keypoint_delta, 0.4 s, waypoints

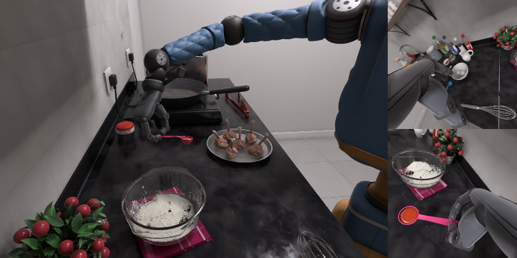R -101 342 598, 32 94 -6, -64 17 -75, 0, tips 17 34 108, 25 53 109, 6 44 68, -13 41 60. L 249 61 225, 0 100 0, 65 0 76, 96, tips 17 13 122, 29 -106 123, 6 -107 125, -18 -107 121. Camera 429, 0 46 89, 100 1 0

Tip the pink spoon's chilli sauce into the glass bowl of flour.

R491477429498499484494499489t501502499i500499499m500500500r500500500 L500500500499501499499500499
